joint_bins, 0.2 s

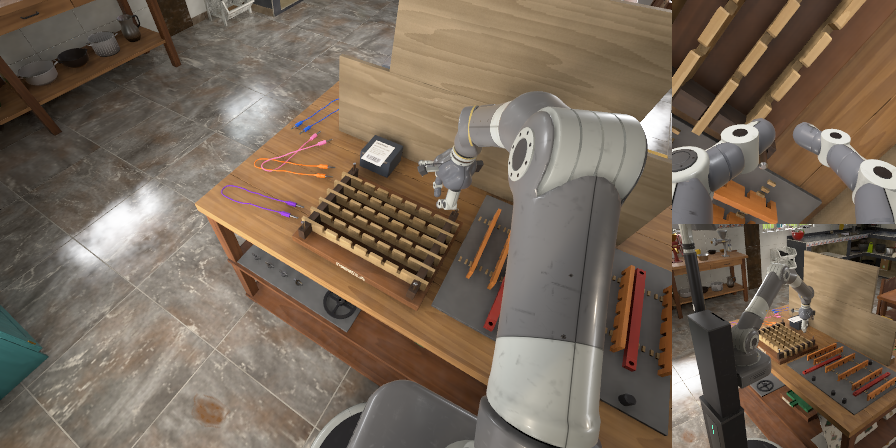R joints -18 48 0 79 -10 53 -32, 706 231 143, 10 9 -99, 83 55 13, 14, tips 0 -20 176, 30 121 161, 0 18 178, -30 123 158. Torso joints 832. Base. Camera 4 192 872, 52 29 -81, 48 -88 0

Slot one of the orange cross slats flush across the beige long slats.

145 124 139 136 125 124 93 25 128 128 128 128 128 128 128 128 128 128 129 127 128 128 128 128
